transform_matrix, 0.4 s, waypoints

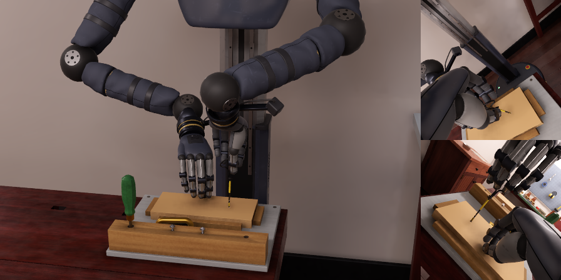R 430 -1 37, 36 14 -92, 87 32 39, 0, tips 15 41 124, 21 55 125, 4 55 125, -12 56 122, -27 58 110. L 468 72 126, -5 -3 -100, 100 -2 -4, 17, tips 15 -31 125, 21 -64 125, 4 -63 125, -13 -63 121, -27 -66 109. Base. Camera 1688 273 652, -91 -19 -36, -20 98 -1
right matrix: -0.347 0.866 0.359 0.430 0.938 0.318 0.140 -0.001 0.007 0.385 -0.923 0.037; gripper: 0.000; thumb: 0.015 0.041 0.124; index: 0.021 0.055 0.125; middle: 0.004 0.055 0.125; ring: -0.012 0.056 0.122; little: -0.027 0.058 0.110
left matrix: 0.015 0.999 -0.045 0.468 0.999 -0.017 -0.030 0.072 -0.030 -0.045 -0.999 0.126; gripper: 0.017; thumb: 0.015 -0.031 0.125; index: 0.021 -0.064 0.125; middle: 0.004 -0.063 0.125; ring: -0.013 -0.063 0.121; little: -0.027 -0.066 0.109
base: 0.000 0.000 0.000

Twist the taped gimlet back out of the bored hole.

right matrix: -0.346 0.869 0.353 0.430 0.938 0.320 0.131 -0.003 0.001 0.377 -0.926 0.029; gripper: 0.015; thumb: 0.014 0.025 0.126; middle: 0.004 0.054 0.125; little: -0.028 0.058 0.110
left matrix: -0.009 0.999 -0.044 0.469 0.999 0.007 -0.032 0.073 -0.032 -0.044 -0.999 0.121; gripper: 0.001; thumb: 0.015 -0.040 0.125; index: 0.021 -0.055 0.126; middle: 0.004 -0.055 0.125; ring: -0.013 -0.055 0.121; little: -0.027 -0.057 0.109
